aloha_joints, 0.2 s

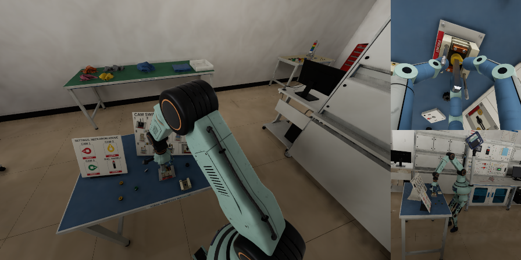R joints -9 35 103 -1 34 39, 485 79 76, 1 1 -100, 86 -51 0, 24, tips 0 -20 147, 17 10 146, -17 10 147. Torso joints 290. Base. Camera 41 164 748, 61 -41 -68, -56 -83 0
[-0.149, 0.618, 1.793, -0.009, 0.599, 0.685, 0.17, 0.000, -0.020, 0.147, 0.017, 0.010, 0.146, -0.017, 0.010, 0.147, 0.290, 0.000, 0.000, 0.000]

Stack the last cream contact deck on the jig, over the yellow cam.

[-0.151, 0.557, 1.793, -0.009, 0.660, 0.686, 0.26, 0.000, -0.032, 0.147, 0.027, 0.016, 0.146, -0.027, 0.016, 0.147, 0.290, 0.000, 0.000, 0.000]
